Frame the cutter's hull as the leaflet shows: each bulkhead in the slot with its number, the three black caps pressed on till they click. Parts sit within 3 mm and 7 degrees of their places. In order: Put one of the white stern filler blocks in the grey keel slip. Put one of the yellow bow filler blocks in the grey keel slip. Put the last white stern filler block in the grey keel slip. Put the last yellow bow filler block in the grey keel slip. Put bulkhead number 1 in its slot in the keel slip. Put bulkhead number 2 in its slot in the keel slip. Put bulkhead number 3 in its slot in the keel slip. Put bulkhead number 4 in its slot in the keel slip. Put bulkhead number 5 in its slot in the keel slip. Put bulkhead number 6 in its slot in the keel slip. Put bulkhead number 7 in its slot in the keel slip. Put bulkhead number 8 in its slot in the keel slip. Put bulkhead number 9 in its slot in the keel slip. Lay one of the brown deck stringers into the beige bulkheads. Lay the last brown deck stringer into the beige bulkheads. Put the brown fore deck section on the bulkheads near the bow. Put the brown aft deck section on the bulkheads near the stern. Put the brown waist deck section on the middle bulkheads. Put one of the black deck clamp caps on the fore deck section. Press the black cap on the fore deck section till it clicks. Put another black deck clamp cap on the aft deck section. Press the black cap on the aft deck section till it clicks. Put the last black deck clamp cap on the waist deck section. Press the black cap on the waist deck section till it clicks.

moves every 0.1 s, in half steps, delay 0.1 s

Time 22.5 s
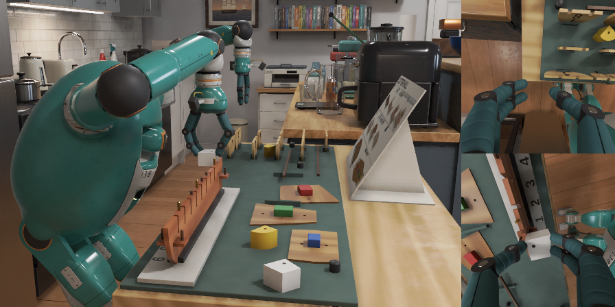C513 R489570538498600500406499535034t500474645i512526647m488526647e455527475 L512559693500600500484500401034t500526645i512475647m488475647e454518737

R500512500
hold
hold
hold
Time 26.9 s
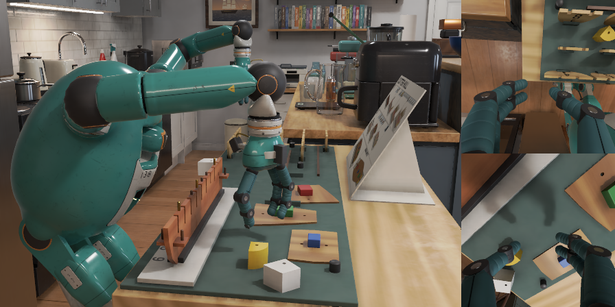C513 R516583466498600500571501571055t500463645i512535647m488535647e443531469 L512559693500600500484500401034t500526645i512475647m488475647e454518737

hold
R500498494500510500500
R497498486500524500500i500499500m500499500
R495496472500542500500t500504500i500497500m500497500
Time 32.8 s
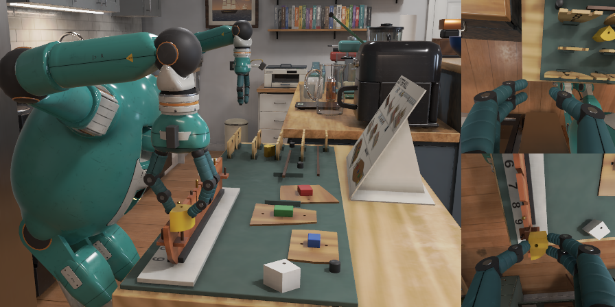C513 R483569440499600501598501480024t500479645i512522646m488519646e416520469 L512559693500600500484500401034t500526645i512475647m488475647e454518737

R500508500
R500510500
hold
hold
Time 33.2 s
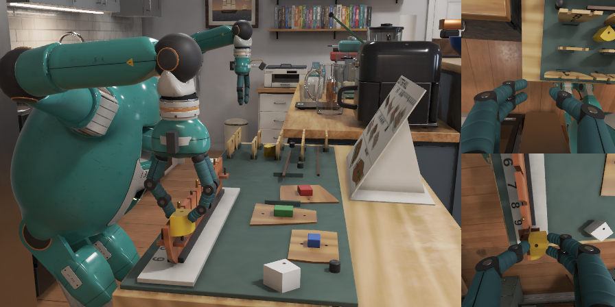C513 R483571440499600501598501480024t500479645i512522646m488519646e415520469 L512559693500600500484500401034t500526645i512475647m488475647e454518737

hold
Rt500504499i500496499m500497500
Rt500501500i500499500m500499500
Rt500498500i500502500m500502500
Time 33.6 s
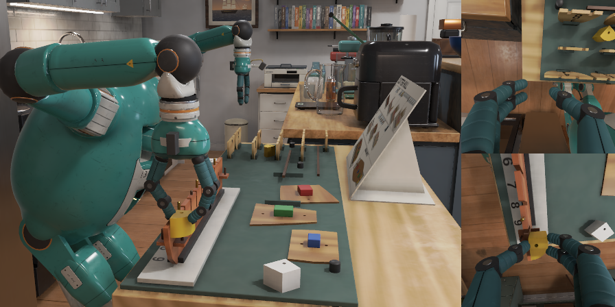C513 R483572440499600501598501480024t500479645i512522646m488519646e415520469 L512559693500600500484500401034t500526645i512475647m488475647e454518737

Rt500497500i500503500m500503500
Rt500496500i500504500m500504500
Rt500493500i500506500m500507500
hold
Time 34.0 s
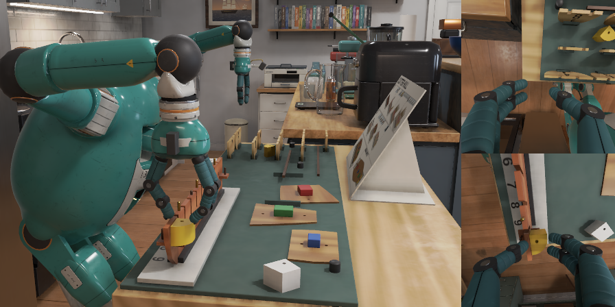C513 R483572440499600501598501480031t500475645i512525647m488522646e415520469 L512559693500600500484500401034t500526645i512475647m488475647e454518737

Ri500503500m500505500
Rm500503500
hold
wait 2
R503486500
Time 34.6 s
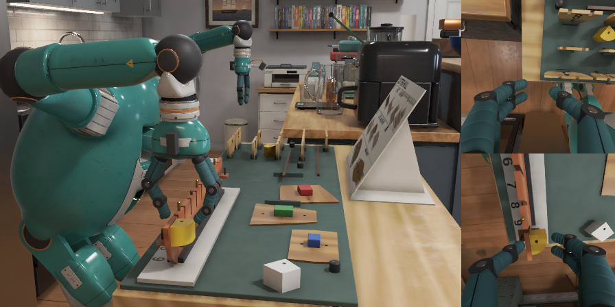C513 R483572440499600501598501480041t500470645i512529647m488528646e415520469 L512559693500600500484500401034t500526645i512475647m488475647e454518737

R508474500500506500500t500498500i500502500m500502500
R534476498500522500500
R564486497500540500500t500496500i500503500m500504500
R585508496500550503500
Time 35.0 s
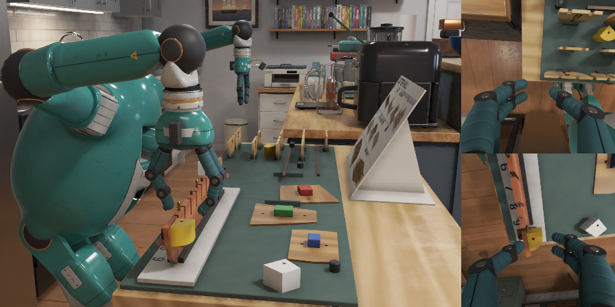C513 R486567440500600501596501473043t500469645i512530647m488530646e419521468 L512559693500600500484500401034t500526645i512475647m488475647e454518737

R591526496500554503500t500496500i500504500m500504500e600532503
R591538496499554501500i500503500e597524512
R586542494497554500500t500497500i500504500m500503500
R582544496499550501500
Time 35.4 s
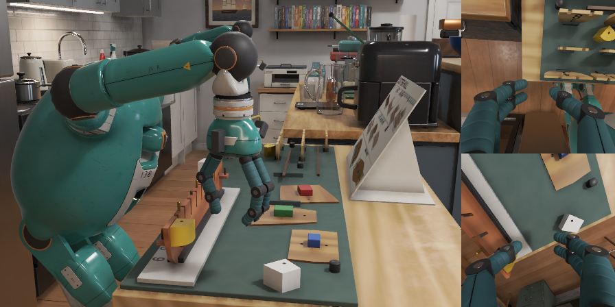C513 R505572438498600501579502438050t500465645i512533647m488533646e440528469 L512559693500600500484500401034t500526645i512475647m488475647e454518737

R575542494499544501500t500498500m500502500
R555530497497534500500
R534518498499522499500
R514508497
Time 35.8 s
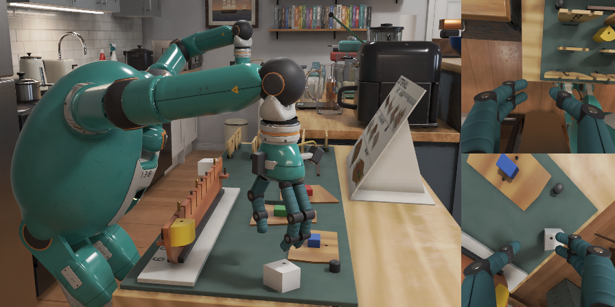C513 R521581437498600501554502416055t500463645i512535647m488535646e459533475 L512559693500600500484500401034t500526645i512475647m488475647e454518737

hold
hold
hold
B500499500
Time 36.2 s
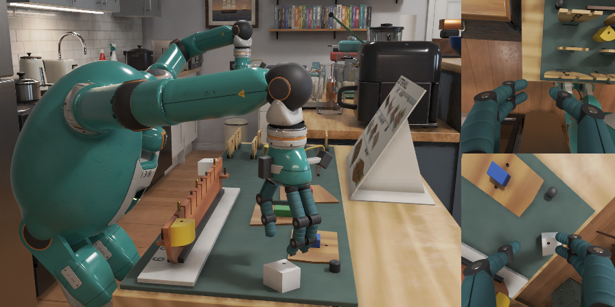C513 R522582437498600501551502414055t500463645i512535647m488535646e462534477 L512559693500600500484500401034t500526645i512475647m488475647e454518737

B501495501
B502487502
B503480503
B503479504
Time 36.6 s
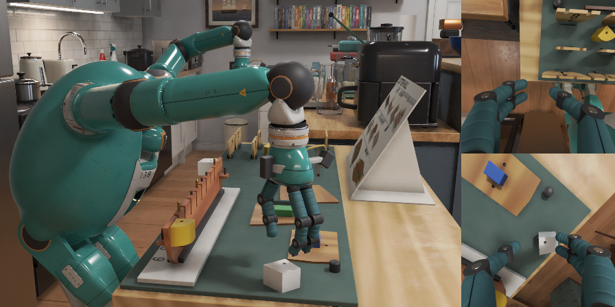C513 R523581434498600501551501414055t500463645i512535647m488535646e462534474 L512559690500600499484499401034t500526645i512475647m488475647e453518735

B502483503
B501491502
hold
hold
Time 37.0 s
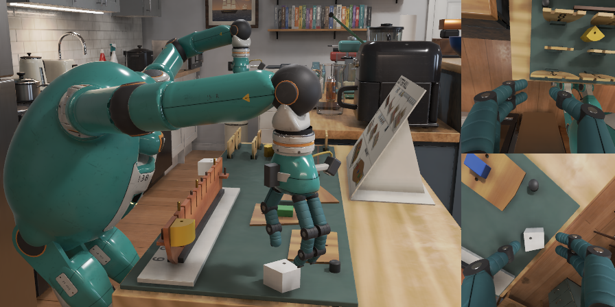C513 R524582428498600501552502414055t500463645i512535647m488535646e463534467 L511559684500600500485500401034t500526645i512475647m488475647e452518728

hold
hold
hold
hold
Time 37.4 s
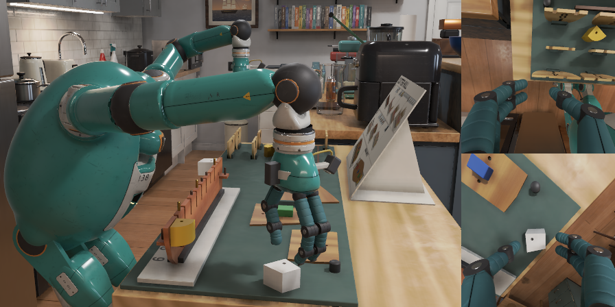C513 R524582429498600501552502414055t500463645i512535647m488535646e463534468 L511559684500600500485500401034t500526645i512475647m488475647e452518728

hold
R494510500 L504502493500486500500t500501500i500499500m500499500
R486520500500502500500t500503500i500498500m500498500 L509506483500468500500t500502500i500498500m500498500
R486530500497502500500t500504500i500497500 L515510472500446500500
R490534501t500503500m500497500 L520514464501428501500t500502500i500497500m500497500
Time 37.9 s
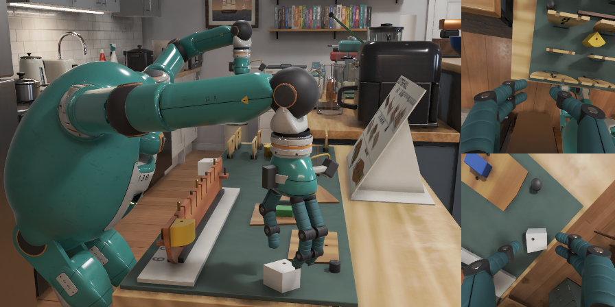C513 R523584429498600501551501414055t500463645i512535647m488535646e460535466 L512560683500600500497500400035t500527645i512475647m488475647e454518728

R494532500t500502500m500498500 L525516459501418501500
R499526499t500506499i500495499m500495500 L525516459500416500500t500502500i500497500m500497500
R500514500t500505500i500495500 L523514458500416500500t500502500
Rt500505500i500495500m500495500 L523514458500414500500t500503500i500498500m500498500
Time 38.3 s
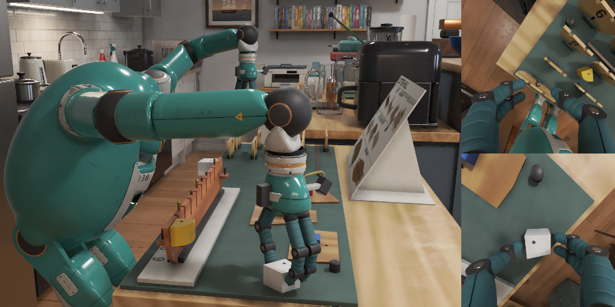C513 R521590429498600499551500414048t500467645i512532647m488533646e457537464 L516563674500600500552500415040t500529645i512472647m488472647e464520726

Rt500504500i500496500m500495500 L523516458500414500500
Rt500504500i500495500m500495500 L525516457500414500500t500503500i500498500m500498500
Rt500501500i500499500m500499500 L525514457500414500500e547506480
Rt500504499i500497499m500498499 L523514458500414500500t500502500i500497500m500497500e544504477
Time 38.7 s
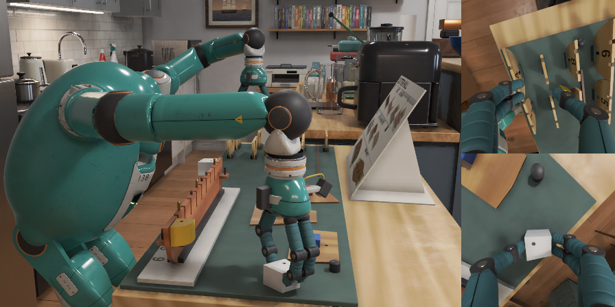C513 R521591429498600500551500414037t500473645i512527646m488527646e456538464 L521566665500600500593500463045t500532646i512470647m488470647e475523722

Rt500509497i500494498m500494498 L523514458500414500500e544508477
Rt500513497i500490498m500491498 L523516458500414500500t500502500i500497500m500497500e544508474
Rt500512497i500491498 L525516459500416500500
R500498500i500490498m500491498 L523516458500414500500t500503500i500497500m500497500
